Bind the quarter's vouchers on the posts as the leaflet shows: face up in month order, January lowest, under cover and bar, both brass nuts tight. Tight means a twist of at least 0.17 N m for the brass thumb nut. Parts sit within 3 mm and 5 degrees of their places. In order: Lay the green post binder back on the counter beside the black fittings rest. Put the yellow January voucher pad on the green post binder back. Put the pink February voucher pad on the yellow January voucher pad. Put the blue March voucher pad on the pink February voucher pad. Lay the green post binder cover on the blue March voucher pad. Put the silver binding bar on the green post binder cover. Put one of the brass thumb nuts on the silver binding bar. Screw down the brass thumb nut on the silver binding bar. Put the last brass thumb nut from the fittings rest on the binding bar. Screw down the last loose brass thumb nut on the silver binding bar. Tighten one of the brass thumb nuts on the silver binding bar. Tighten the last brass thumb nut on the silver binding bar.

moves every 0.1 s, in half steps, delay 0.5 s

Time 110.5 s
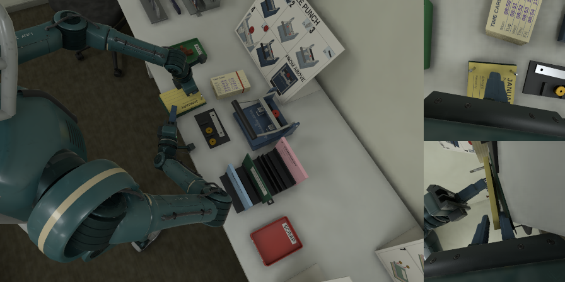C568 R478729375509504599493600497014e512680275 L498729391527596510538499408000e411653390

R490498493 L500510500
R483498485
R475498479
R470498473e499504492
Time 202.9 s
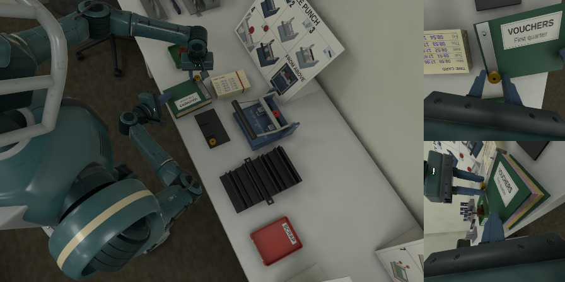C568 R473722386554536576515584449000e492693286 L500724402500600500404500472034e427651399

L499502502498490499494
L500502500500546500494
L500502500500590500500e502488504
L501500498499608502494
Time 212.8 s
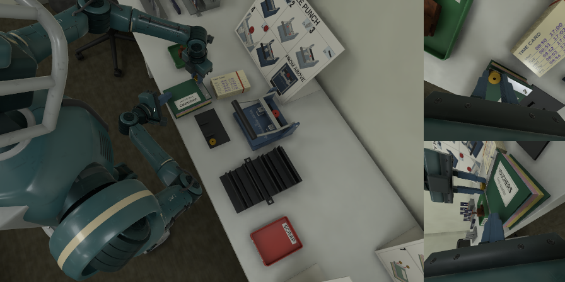C568 R473722387554537576515584449000e492693286 L500724402500600500560500420024e428646401

L502500501500562500500
hold
L500502500500504500500
L500502500500502500504
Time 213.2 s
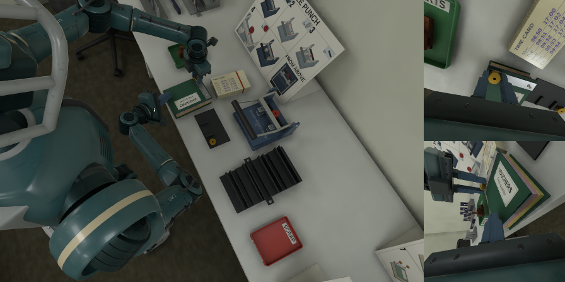C568 R473722387554537576515584449000e492693286 L500724402500600500554500416024e428646401

hold
L500502500500500500514
hold
hold
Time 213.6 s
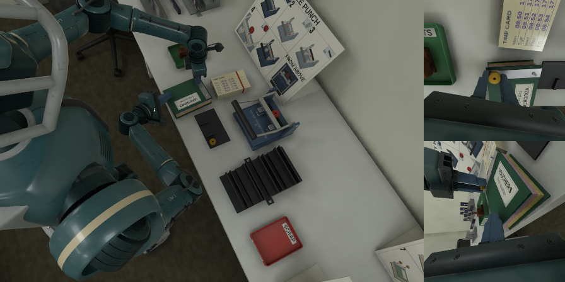C568 R473722387554537576515584449000e492693286 L500724402500600500521500402024e428646401

hold
hold
hold
L500478500500498500500
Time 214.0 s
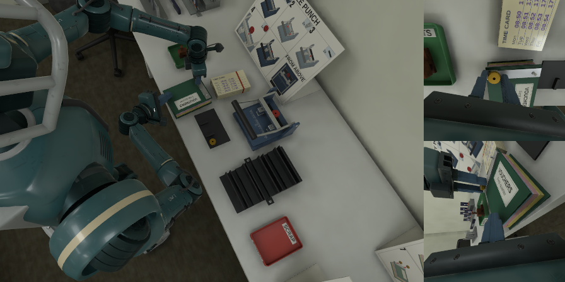C568 R473722387554537576515584449000e492693286 L500724402500600500520500402037e428646401

L503458492500492500500
L509460467500464500500e508474503
L515476439500436500500
L520492423499422502500
L521500418499416502500
L521504418500414500500
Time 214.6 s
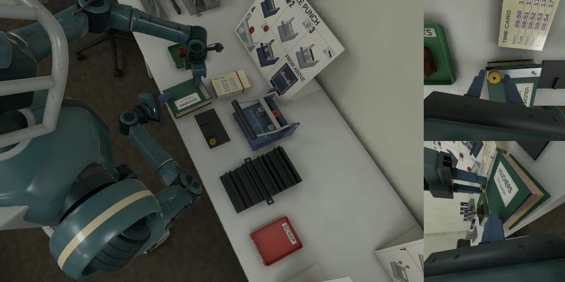C568 R473722387554537576515584449000e492693286 L500721402500600500522500402038e427644402

L522504417501414498500e532506474
L521506414500416500500e535506469
L522508409500416500500e540510462
L523508408500414500500
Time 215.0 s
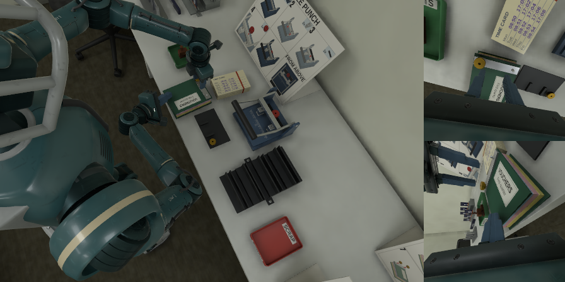C568 R473722387554536576515584449000e492693286 L503717389500600500564500423038e432643399

L524506406500416500500
L524506406498420499500
L523506412498426499500
L518504429500440500500
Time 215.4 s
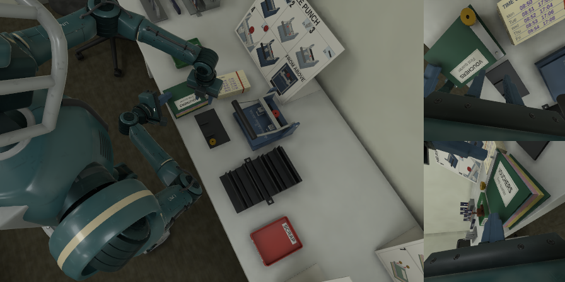C568 R473722387554536576515584449000e492693286 L508717370500600500597500476038e439644392

L512504450500458500500
L507502473501478498500e513498482
L503502492500492500500
hold
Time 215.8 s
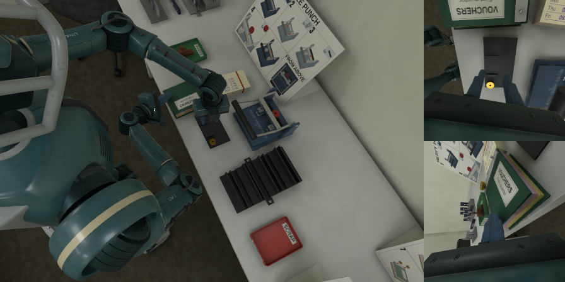C568 R473722387554537576515584449000e492693286 L513719349500600499593500536038e447648382

hold
L501518498
L502536497
L501550498
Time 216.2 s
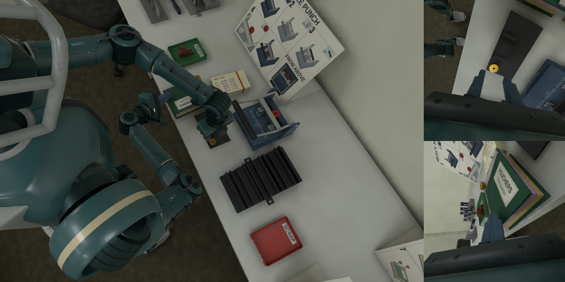C568 R473722387554537576515584449000e492693286 L515719340500600500581500559038e451649377

L502554501
L502548501
L500536500
L500520500
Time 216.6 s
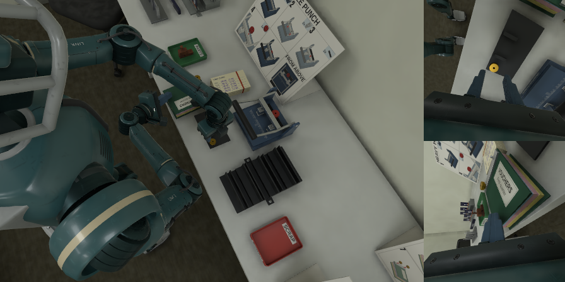C568 R473722387554537576515584449000e492693286 L515722340500600499581500559038e451651376

hold
hold
L500500500501500498462
hold
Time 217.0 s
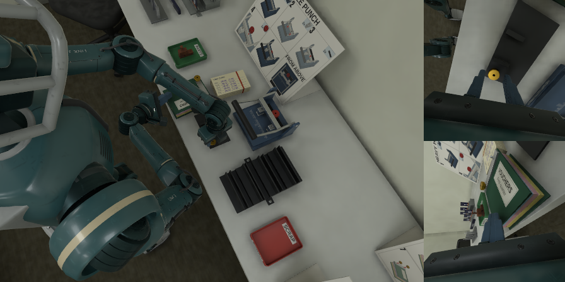C568 R473722387554537576515584449000e492693286 L515732340500600499581501559038e450656372

hold
hold
hold
hold
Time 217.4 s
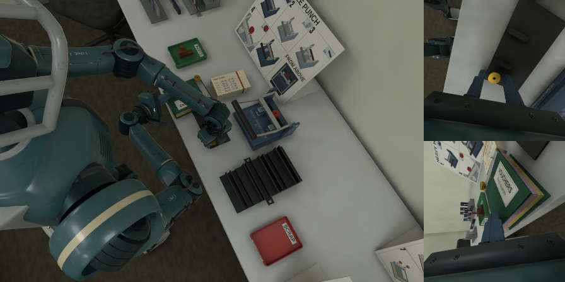C568 R473722387554537576515584449000e492693286 L515734340500600500581500559034e450657372

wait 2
L500486503
L499470504499498502500
L498460516499484502500
L496458532500464500500e491474533
L494462552500440500500
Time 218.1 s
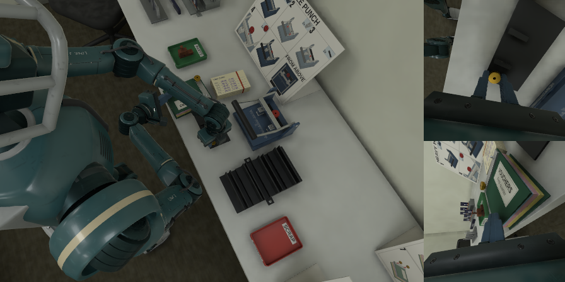C568 R473722387554537576515584449000e492693286 L515734340500600500581500559023e450657372

L492470568500424500500
L492478571498416499500
L492482568500414500500
L492486561500412500500e479492529
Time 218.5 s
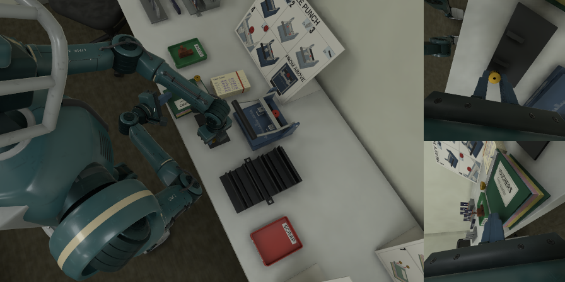C568 R473722387554537576515584449000e492693286 L515727342500600500575500566023e449653377

L493488557501412498500
L494488552501414498500
L493488550500414500500
L493490550500412500500
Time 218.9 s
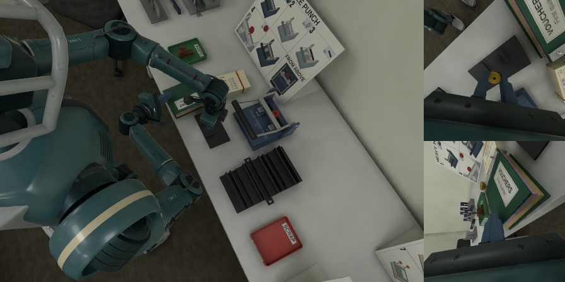C568 R473722387554537576515584449000e492693286 L513721356500600499527500596023e444651385

L496490546500412500500e485496514
L494490545500412500500e488494513
L495490544501414498500e488496513
L495496541501422498500
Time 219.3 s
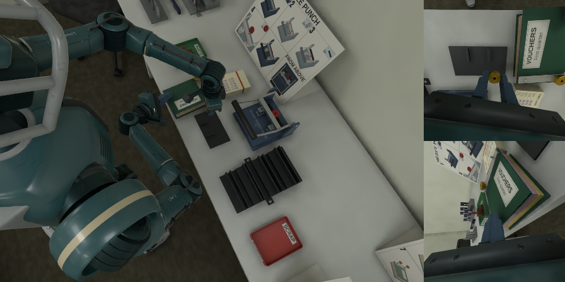C568 R473722387554537576515584449000e492693286 L512718368501600500463500593023e439650390

L497498535500432500500
L498510523500454500500
L499518514500474500500
L499514504500488500500
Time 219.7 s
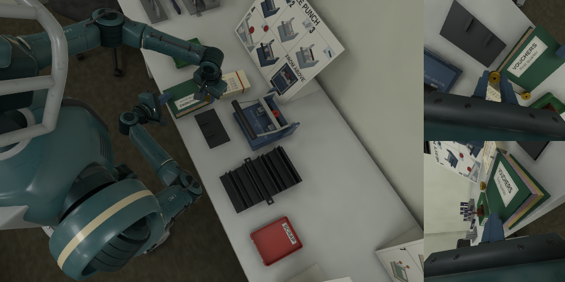C568 R473722387554537576515584449000e492693286 L510716378500600500414500551023e436650393

hold
hold
hold
L500506503
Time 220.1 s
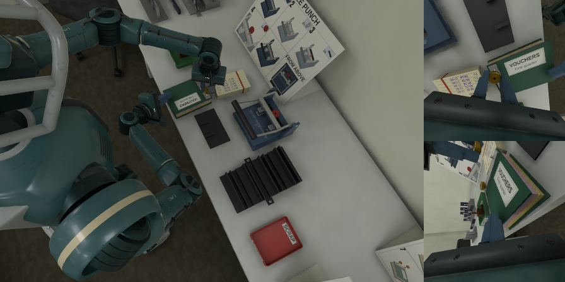C568 R473722387554537576515584449000e492693286 L509717385500600500401500510023e435651393

L500510503
L502512501
L502512501
L500510500
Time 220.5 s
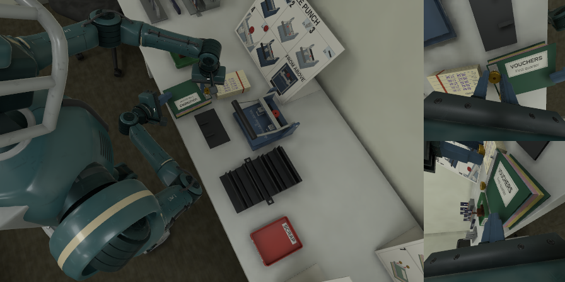C568 R473722387554537576515584449000e492693286 L509718385500600500400500507023e435652393

L500506500
L500504500
L500504500
L500504500
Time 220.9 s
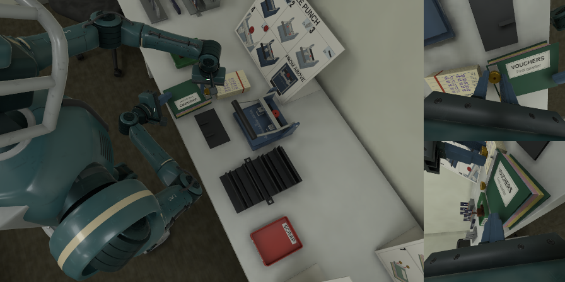C568 R473722387554537576515584449000e492693286 L509720385500600500400500507023e435653393

L499504502
L500502503
L502502504
hold
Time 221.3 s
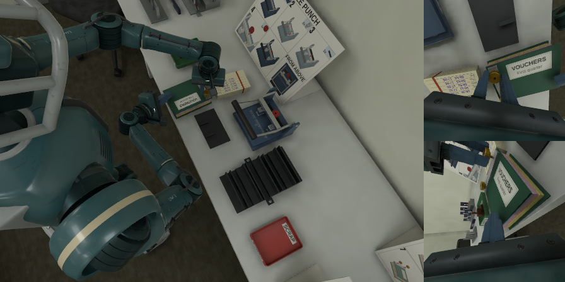C568 R473722387554537576515584449000e492693286 L509721385500600500400500507023e435653392

L503502500
L501506498
L500508500
L500508500
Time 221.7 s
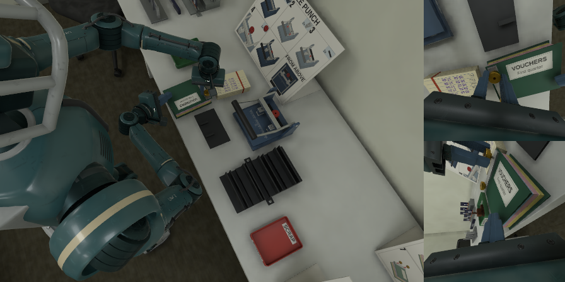C568 R473722387554537576515584449000e492693286 L509722385500600500400500507023e435654392

L500506500
hold
hold
L500504500500546500504
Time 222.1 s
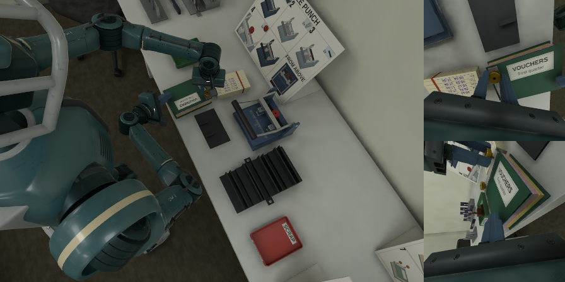C568 R473722387554537576515584449000e492693286 L510723385500600501400500507023e436654392

L500504500500592500500e499490504
L500504500499610502500
L500504500499610502500
L498504499499610502500
L497504500499612502500e502488504
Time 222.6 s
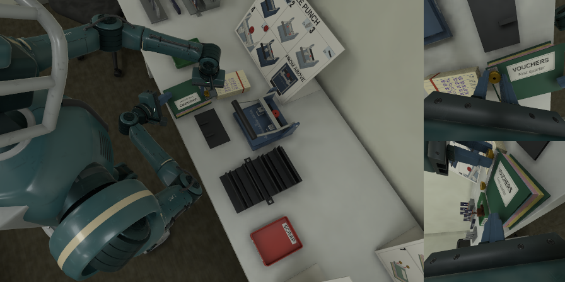C568 R473722387554536576515584449000e492693286 L509723385500600500401500511023e436654392

L497504500500612503500
L497504500500610503500
L497504500500610503500
L496504502500612503500
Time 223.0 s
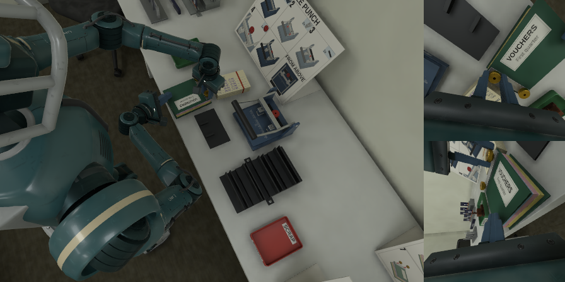C568 R473722387554536576515584449000e492693286 L510723385501600500438500579023e436652392

L496504502500612503500e503490502
L496504502500610503500
L496504502500610503500
L498504503500612503500
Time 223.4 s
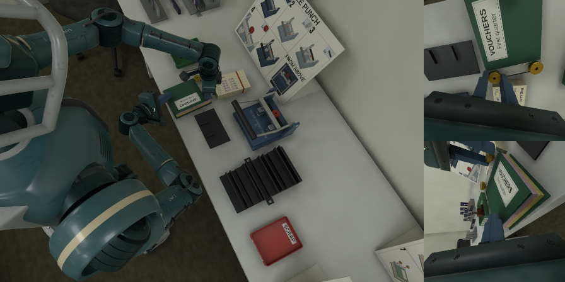C568 R473722387554536576515584449000e492693286 L510723385501600500516500599023e436651393

L496502505500612503500e503492500
L496502505502610501500
L496502505502610501500
L498502506500610503500
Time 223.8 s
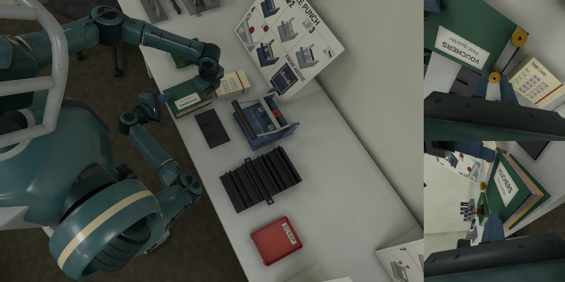C568 R473722387554536576515584449000e492693286 L510723385501600499584500555023e436649393

L499502504500610503500e507492498
L499502504502612501500
L499502504502612501500
L499502504502602501500
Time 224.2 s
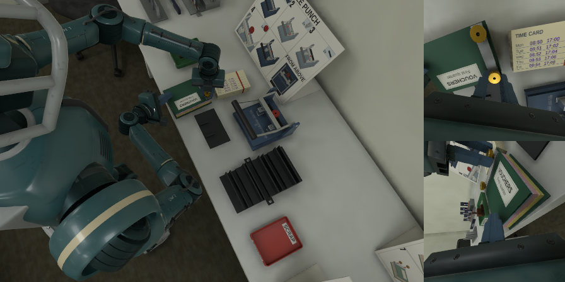C568 R473722387554537576515584449000e492693286 L509723385501600499597499475023e437648393

L499502504502564501500e503494500
L499502504502524501500
hold
hold
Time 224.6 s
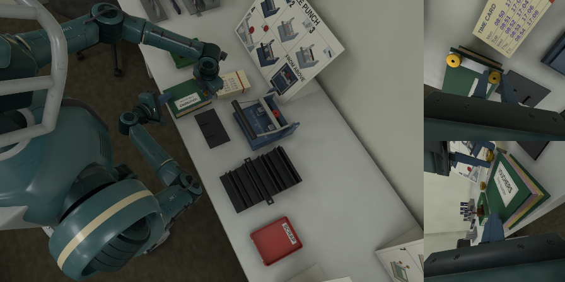C568 R473722387554536576515584449000e492693286 L509723385500600499547499412023e437647393

L500502503502494501514
L500502503502484501511
L502502501500448500500
L502500501501412498500
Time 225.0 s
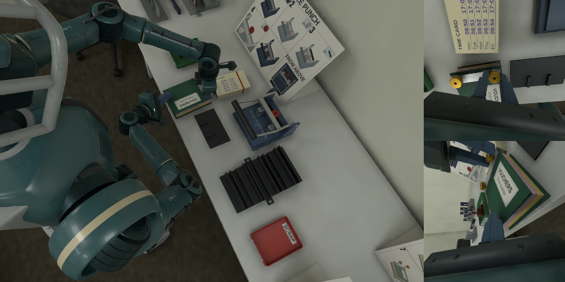C568 R473722387554537576515584449000e492692286 L509723385500600500509500400023e437646393

L499500502501394498500e498500503
L500502500500390500500
L500500500500390500500
L501500498500390500500
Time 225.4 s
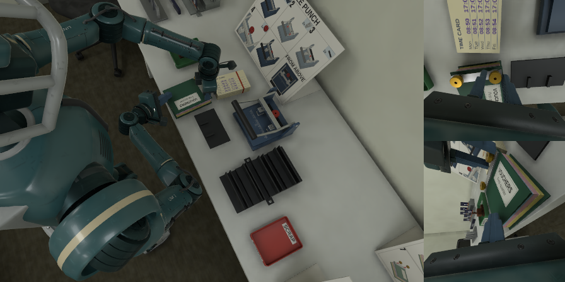C568 R473722387554537576515584449000e492692286 L509723385499600500519500402034e437647393

L500500500501390498500e499500502
L500502500501390498500
L502500501500392500500
L500502500498392499500
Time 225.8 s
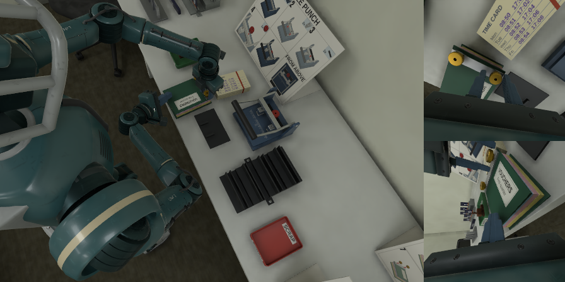C568 R473722387554536576515584449000e492693286 L509723385500600500583500444034e437648393

L501500498501390498500e497502500
L500500500500390500500
L502500501500390500500
L500502503500390500500
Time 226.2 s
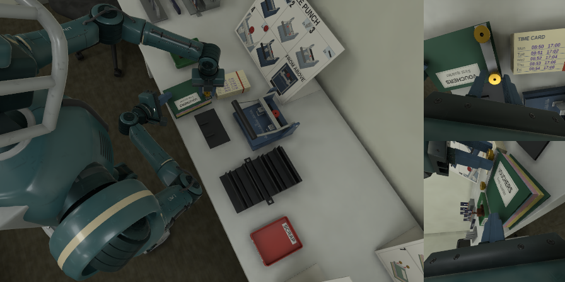C568 R473722387554536576515584449000e492693286 L509723385500600500597500523034e437649393

L500502500501390498500e497504500
L500500500501390498500
L502498501500392497500
L500502500498392499500e498506499
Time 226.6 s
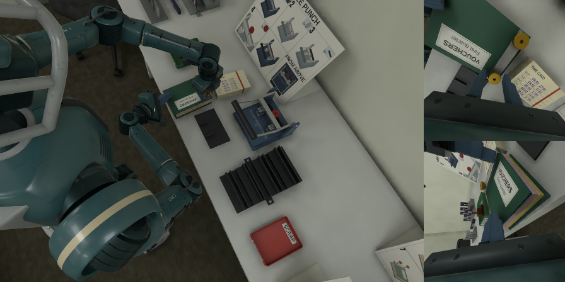C568 R473722387554537576515584449000e492693286 L509723385500600500550500586034e436650393

L500502500500390500500
L500500500500390500500
L500500500500390497500
L502500501501390498500e500506497
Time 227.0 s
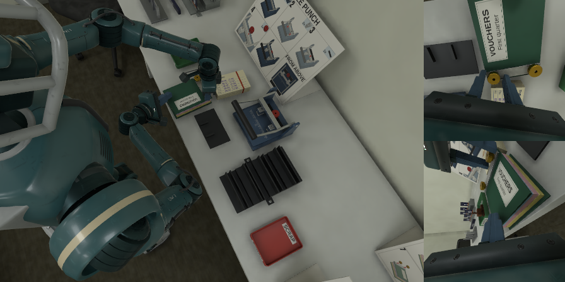C568 R473722387554537576515584449000e492693286 L509723385500600500471500596034e436652393

L502500501500390500500
L500502500500392500500
L500502500500392497500e496510499
L500500500501390498500
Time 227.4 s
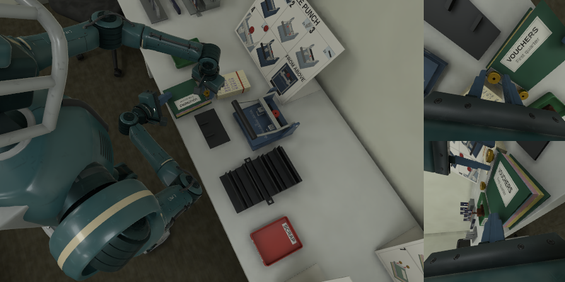C568 R473722387554537576515584449000e492693286 L509723385500600500410500544034e435654392

L502500501500390500500
L500502500500398500494e498508496
L500500500501440498500
L500500503501492498494
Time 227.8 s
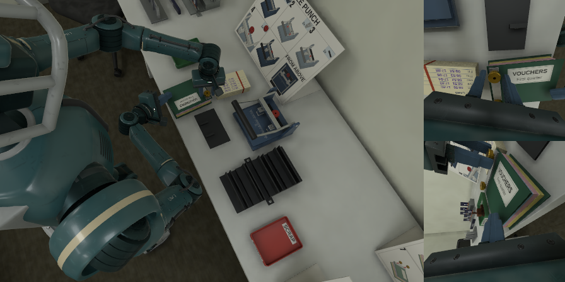C568 R473722387554537576515584449000e492693286 L509723385500600500406500465034e435655391

L502500501500548500494
L500502500499588502500
L500500500499606502494
L500500500499610502500e504484505
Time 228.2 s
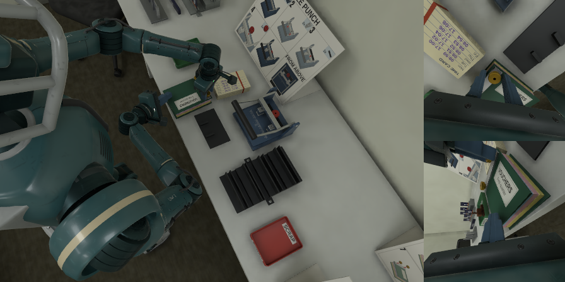C568 R473722387554536576515584449000e492693286 L509723385499600500456500410029e435657391

L500500500499610502494
L500500500499610502500
L500500500500610503500
L499500502500610503500e500490503
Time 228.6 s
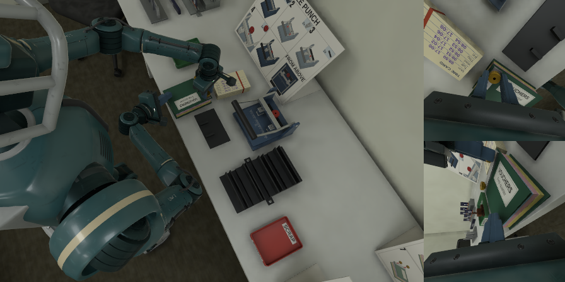C568 R473722387554536576515584449000e492693286 L509723385500600500423500436024e435656391

L499500502500610503500
L499500502500610503500
L499500502500610503500e503488502
L499500502500610503500
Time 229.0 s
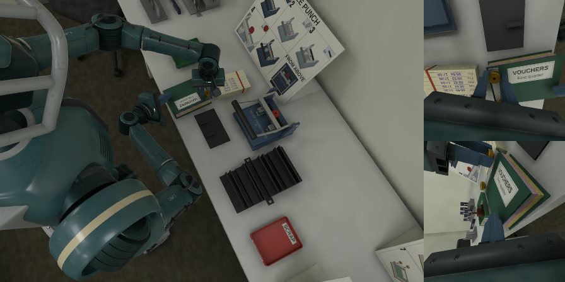C568 R473722387554537576515584449000e492693286 L509723385501600500401501512024e435654392

L499500502500610503500
L499500502500610500500e503492502
L499500502500610500500
L499500502500610503500
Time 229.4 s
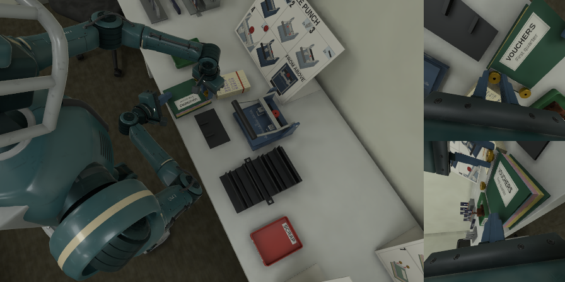C568 R473722387554537576515584449000e492693286 L510723385501600500442500581024e436652393

L499500502500610503500e506490499
L499500502502610501500
L499500502500610500500
L499500502499610502500
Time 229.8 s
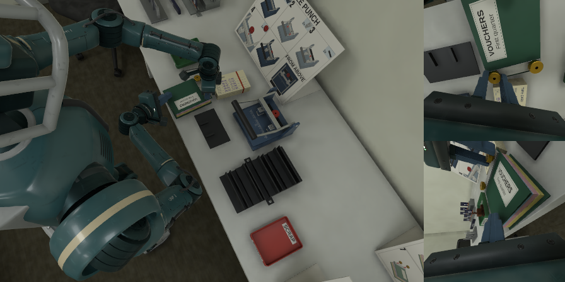C568 R473722387554537576515584449000e492693286 L510723385501600499520500598024e436650393

L499500502500610503500e506490499
L499500502500610503500
L499500502500610503500
L499500502499610502500
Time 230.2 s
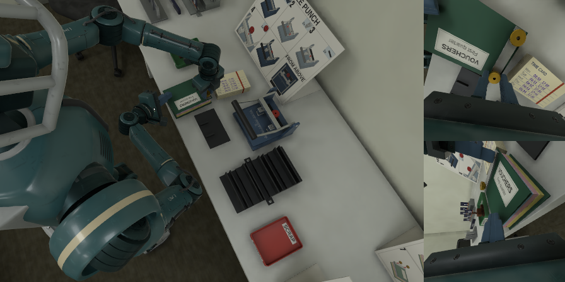C568 R473722387554537576515584449000e492693286 L510723385500600500585500552024e437649393

L499500502500610500500e500492503
L499500502500610500500
L499500502502610501500
L499500502500604503500
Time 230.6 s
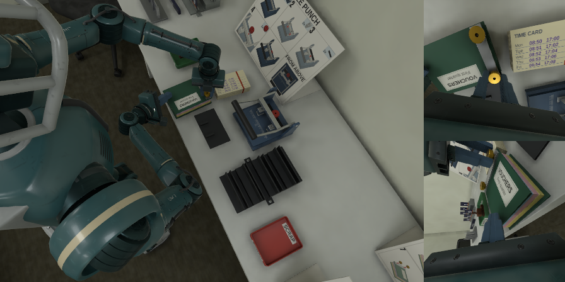C568 R473722387554536576515584449000e492693286 L510723385500600500596500473024e437648393

L499500502500566503500
hold
L499500502500504500500
L499500502500500500500
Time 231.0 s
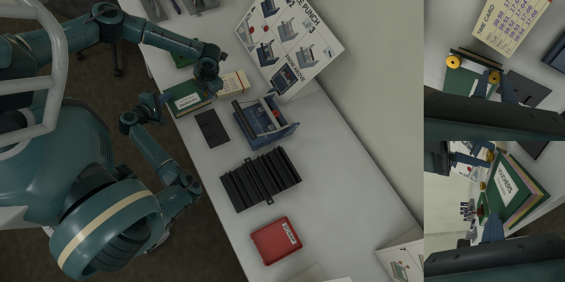C568 R473722387554537576515584449000e492693286 L509723385500600500546500411024e437647393

L499500502500492500514
L499500502500452500510e502496501
L499500502500412500500
L503500500501392498500
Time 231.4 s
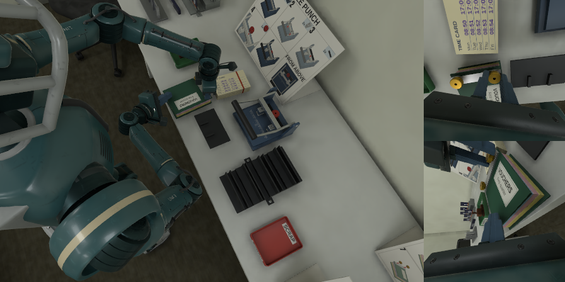C568 R473722387554537576515584449000e492693286 L509723385500600500508500400024e437647393

L500502500501390498500e500502500
L500500500500390500500
L502500501500390500500
L501502498501390498500
